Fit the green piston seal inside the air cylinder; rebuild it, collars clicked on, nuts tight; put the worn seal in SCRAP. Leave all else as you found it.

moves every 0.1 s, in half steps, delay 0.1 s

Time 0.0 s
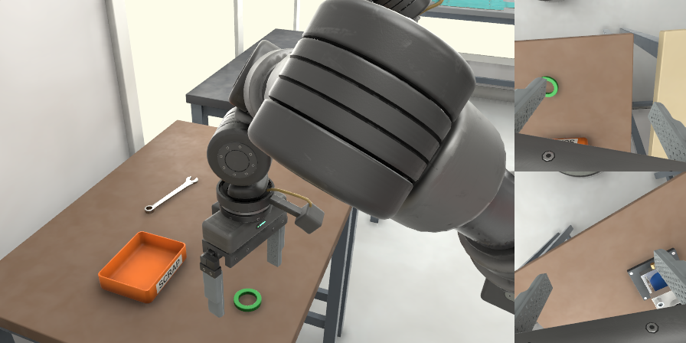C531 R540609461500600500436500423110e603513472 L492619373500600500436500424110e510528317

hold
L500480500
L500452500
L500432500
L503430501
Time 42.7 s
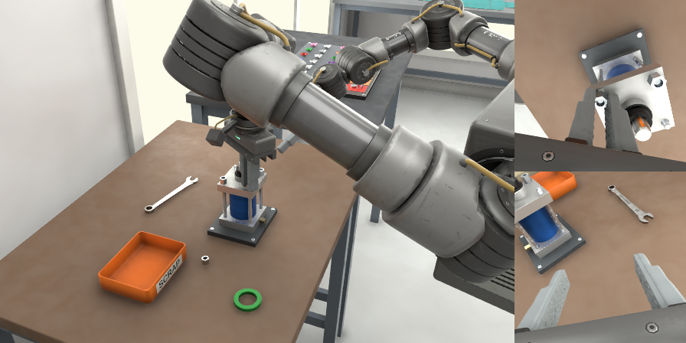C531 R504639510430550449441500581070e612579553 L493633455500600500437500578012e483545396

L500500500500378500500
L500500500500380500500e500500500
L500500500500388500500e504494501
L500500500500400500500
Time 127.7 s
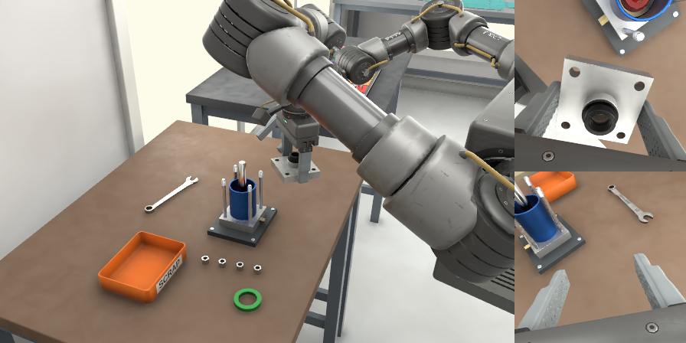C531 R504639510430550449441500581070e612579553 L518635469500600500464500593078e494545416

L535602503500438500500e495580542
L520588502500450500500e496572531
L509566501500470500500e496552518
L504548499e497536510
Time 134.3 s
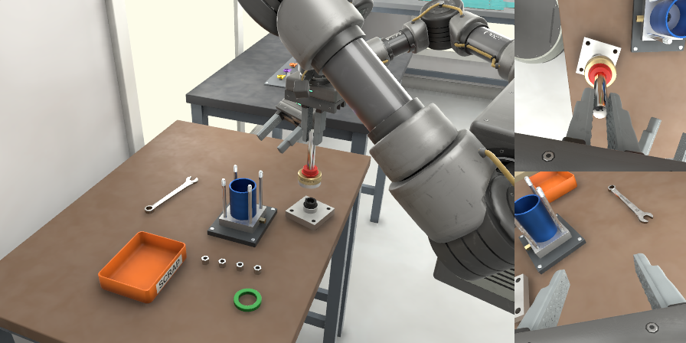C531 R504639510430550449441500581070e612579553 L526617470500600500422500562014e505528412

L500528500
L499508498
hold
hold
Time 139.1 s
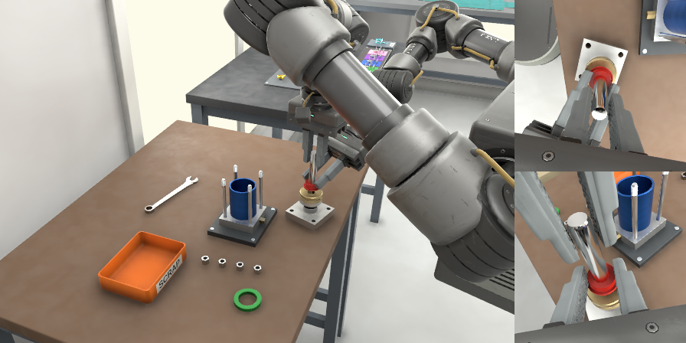C531 R525640469430550449441500581028e608581552 L526629470500600500422500563026e501537417

R502502499 L502490499
R502500499 L501490497
L499492498
L500490500
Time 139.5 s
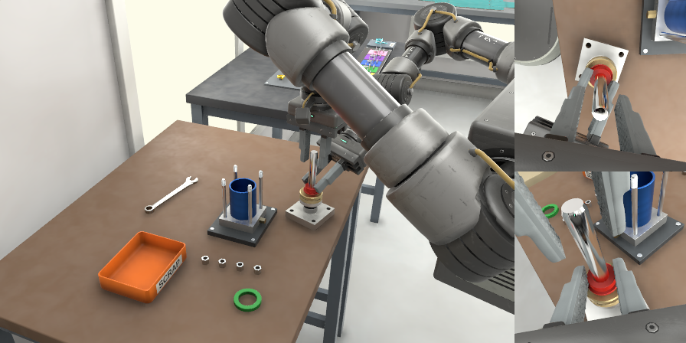C531 R525642469430550449441500581028e608582552 L526628470500600500422500563033e501537417

L500472500
L499450498
L491436493
L480434486e511458464
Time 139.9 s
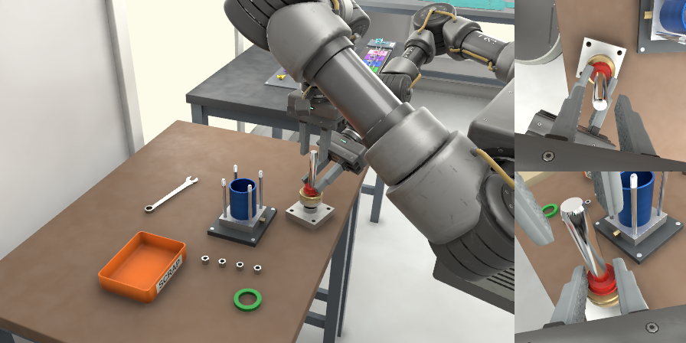C531 R525642469430550449441500581028e608582552 L526624470500600500422500563033e502533415

L471442478
L469456477
L478476484
hold
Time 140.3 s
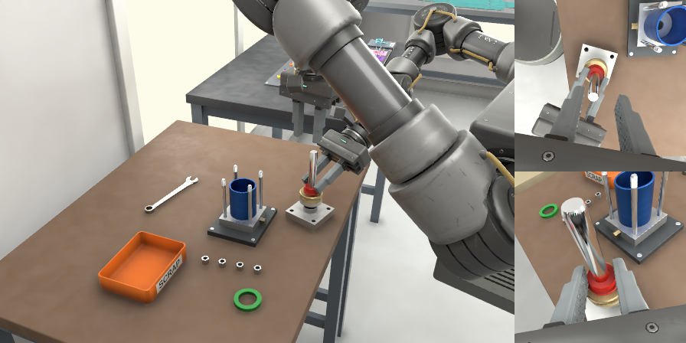C531 R525642469430550449441500581028e608582552 L522612467500600500422500563033e503526407

L500500500
hold
hold
R500500500500500500534
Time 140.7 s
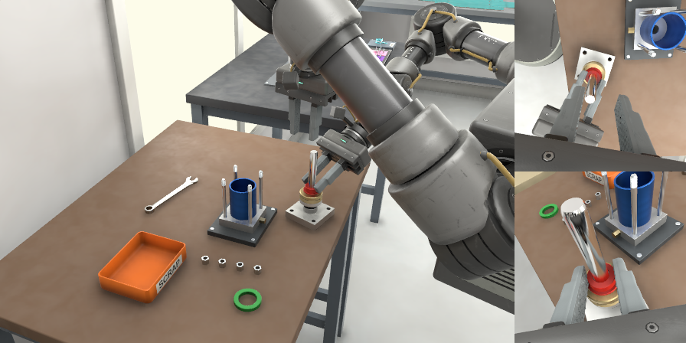C531 R525642469430550449441500581028e608582552 L520610465500600500422500563033e502526406

R500500500
hold
hold
hold
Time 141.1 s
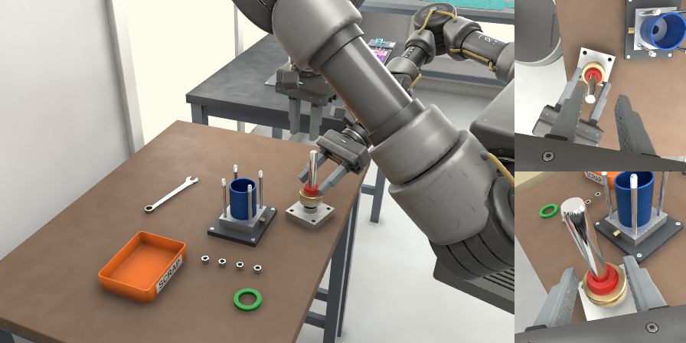C531 R525642469430550449441500581056e608582552 L520610465500600500422500563033e502526406

hold
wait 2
R499512498
R499524498
R499522498
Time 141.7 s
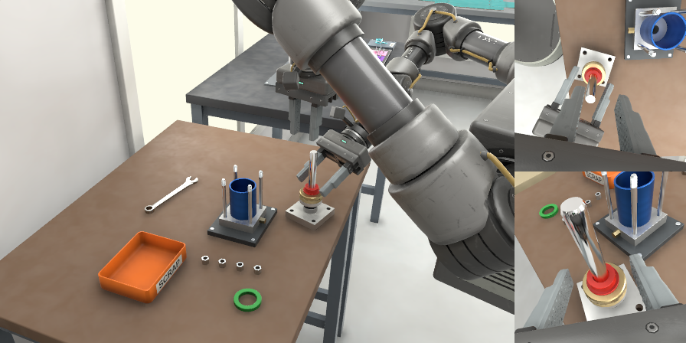C531 R525643469430550449441500581062e608583552 L520610465500600500422500563033e502526406

hold
R500500500
hold
hold
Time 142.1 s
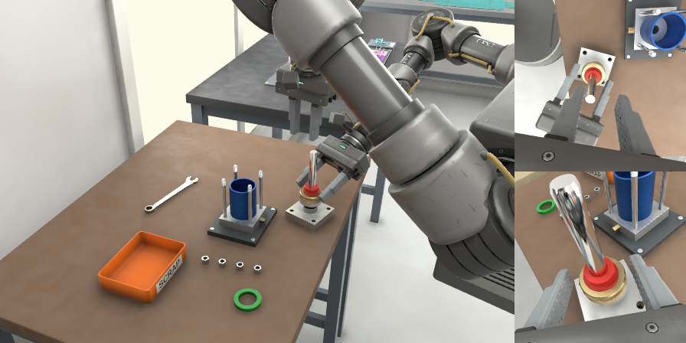C531 R525645469430550449441500581062e608586552 L520610465500600500422500563033e502526406

hold
R498498501
hold
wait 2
R502500499500500500472
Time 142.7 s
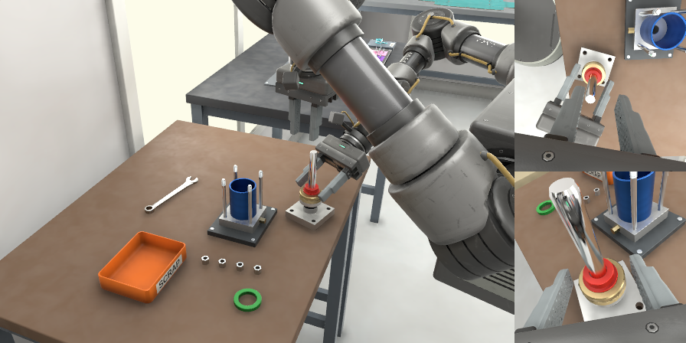C531 R524645469430550449441500581062e607585552 L520610465500600500422500563033e502526406

hold
R500500500
hold
hold
hold
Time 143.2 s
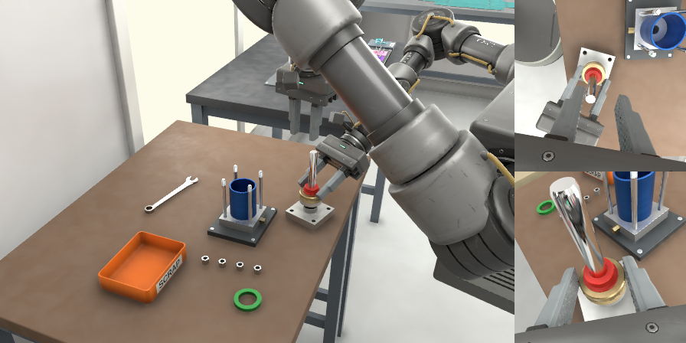C531 R525645469430550449441500581048e608585552 L520610465500600500422500563033e502526406

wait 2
R500474500
R501448497
R501428497e502432495
R501424497
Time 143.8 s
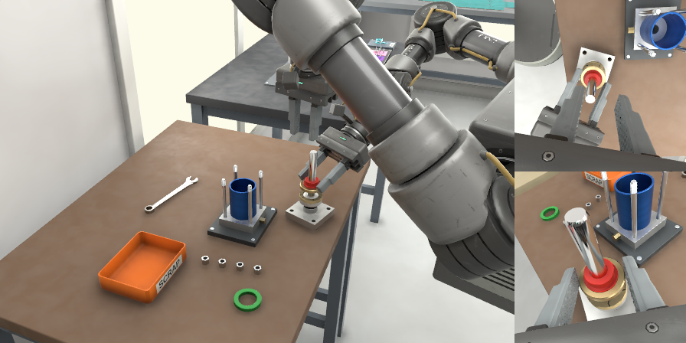C531 R525639469430550449441500581048e608581552 L520610465500600500422500563033e502526406

R500424500
R500424500
R500426500
R498428505e518438490
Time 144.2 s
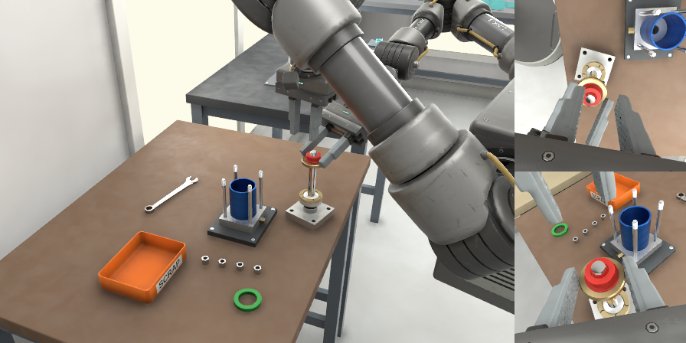C531 R525623469430550449441500581048e610567551 L520610465500600500422500563033e502526406

R488442525e523452492
R477458548
R464488574
R457516589 L504504505
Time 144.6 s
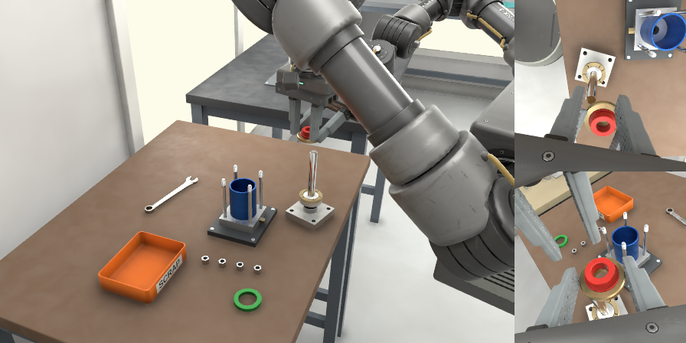C531 R522612475430550449441500581048e615558550 L520610465500600500422500563033e502526406

R455542592 L518524515
R459556584e498544511 L534546526
R464570578e490546508 L533558522
R467578571 L522560514
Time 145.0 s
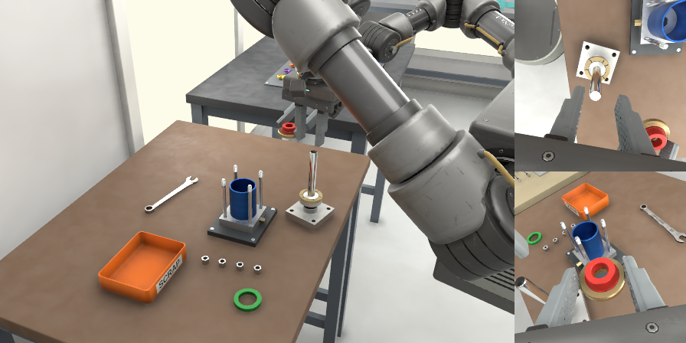C531 R514620491430550449441501581048e617565553 L523614468500600500422500563033e503528410

R469586564 L508558504
R471590557 L500550500
R477596548 L499528498
R483596538 L500510500
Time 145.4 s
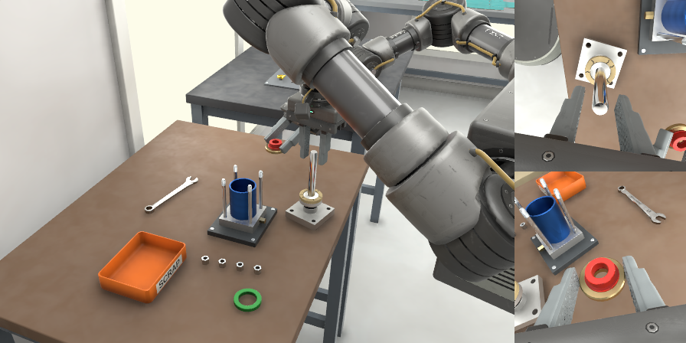C531 R506639506430550449441501581048e613577554 L526627470500600500422500563033e501535416

R491586522
R496570512e483540493
R497552503e490530495
R500540500e490524495
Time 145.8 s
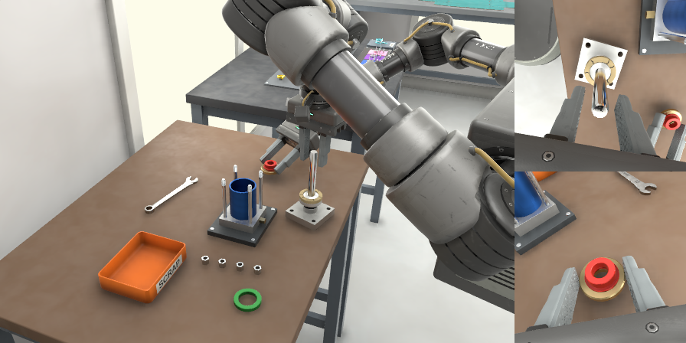C531 R504656511430550449441501581048e609589553 L526627470500600500422500563033e501536416

R502524499e495516498
Re497502499
hold
hold
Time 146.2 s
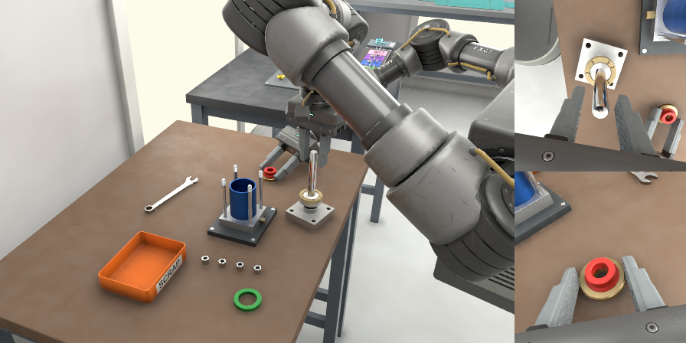C531 R504660511430550449441500581048e608592552 L526627470500600500422500563033e501536416

hold
R500502500502500499518 L502500499500500500466
hold
hold
hold
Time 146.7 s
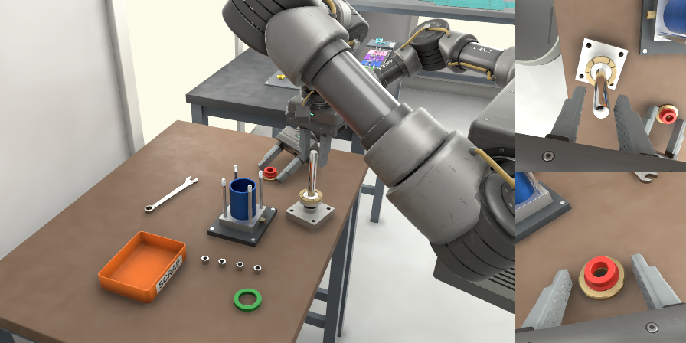C531 R504660511430550449441500581066e608592552 L526627470500600500422500563025e501536416

R499500498
hold
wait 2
R500474500
R505448496 L498498501
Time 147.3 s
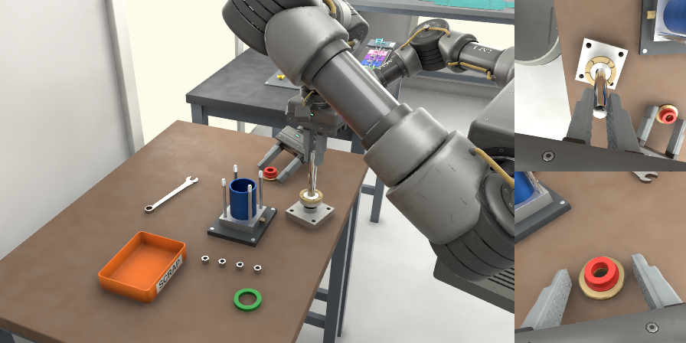C531 R504660511430550449441500581066e608592552 L526627470500600500422500563014e501536416

R523434480
R546444456
R568458432
R581472417
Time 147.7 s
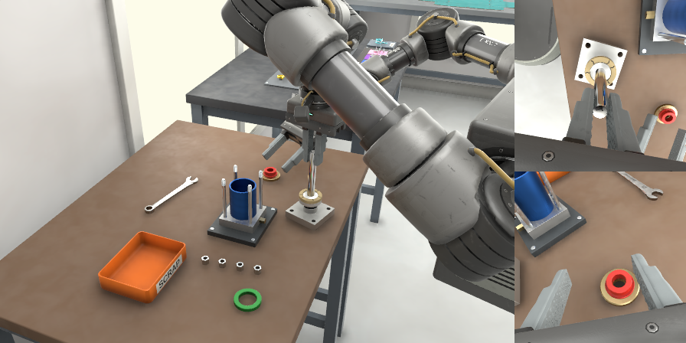C531 R509649506430550449441500581066e613585554 L526627470500600500422500563014e501536416

R587482409e537492508
R583490404e523498505
R569498400e500504500
R547502403e477514495
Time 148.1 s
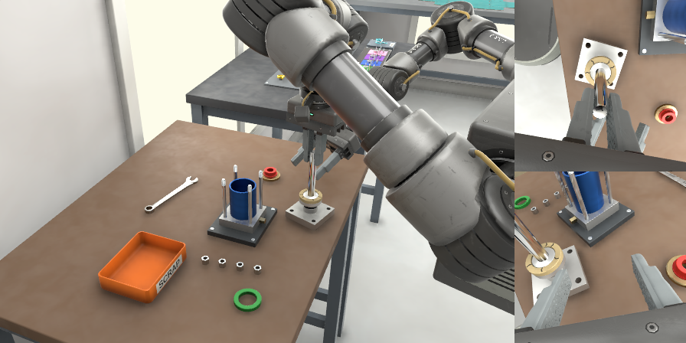C531 R526645489430550450442500581066e621582556 L526627470500600500422500563014e501537416

R512506424e456516488 L499500498
R480510448e443514482
R462510464e445506483
R462508471e452508483
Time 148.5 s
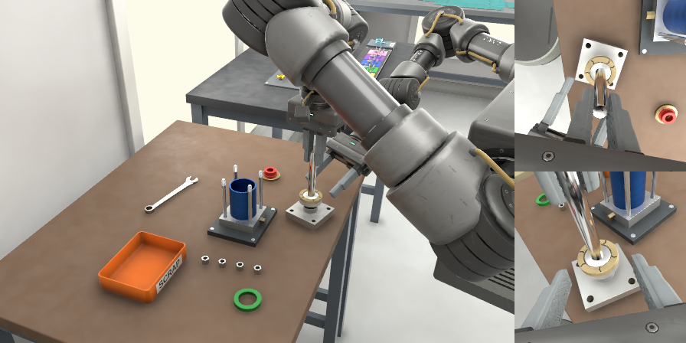C531 R530646473430550450441500581066e613585554 L526627470500600500422500563014e501536416

R477504483e471508489
Re488504496
hold
hold
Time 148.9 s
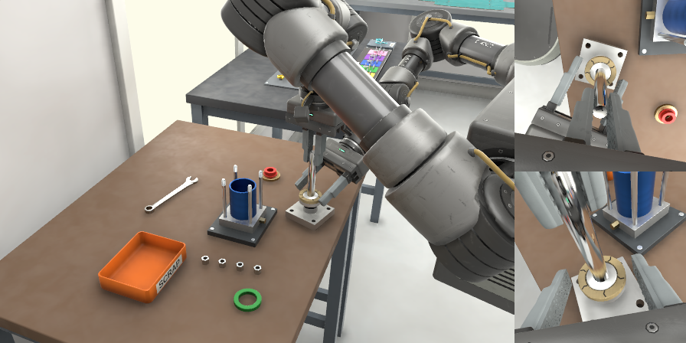C531 R525647469430550449441500581066e607586552 L526627470500600500422500563014e501536416

hold
R500500500500500500468
hold
hold
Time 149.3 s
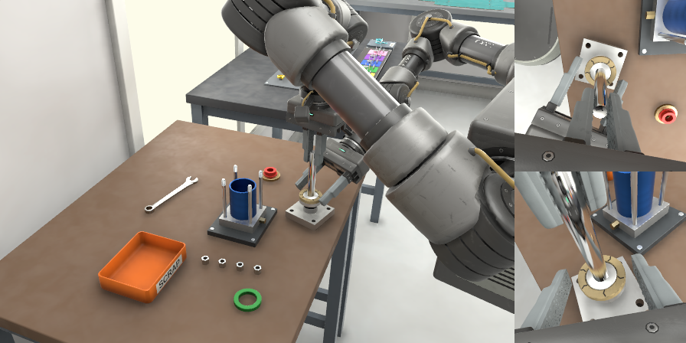C531 R525647469430550449441500581066e607586552 L526627470500600500422500563014e501536416

hold
hold
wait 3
R500496500 L500506500
R500494500 L500512500
